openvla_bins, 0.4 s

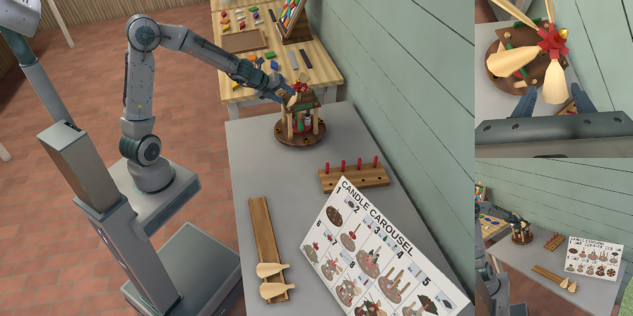R 187 -239 1357, 76 29 58, 65 -34 -68, 58. Base. Camera 1027, -14 -73 -67

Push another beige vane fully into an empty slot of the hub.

109 184 91 139 139 160 133 128 128 128
